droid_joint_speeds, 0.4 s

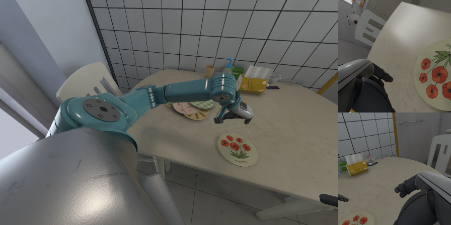R joints 69 37 -46 135 -136 79 -81, 500 -34 971, 8 73 -68, 99 -11 0, 96, tips 15 -12 123, 21 106 124, 4 106 125. L joints 62 50 -43 118 45 -78 7, 574 243 852, 22 27 -94, -80 60 -1, 71, tips 16 12 123, 15 -104 124, 6 -44 74. Torso joints 177. Camera 167 72 1233, 35 63 -69, 88 -48 0

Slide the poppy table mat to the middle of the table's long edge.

[0.00, 0.00, 0.00, 0.00, 0.00, 0.00, 0.00, 0.00, 0.000, 0.000, 0.000, 0.000, 0.000, 0.000, 0.000, 0.000, 0.000, 0.03, 0.07, 0.06, 0.25, 0.08, -0.18, 0.13, 0.26, 0.000, 0.000, 0.000, 0.000, 0.000, 0.000, 0.000, 0.000, 0.000, 0.000]
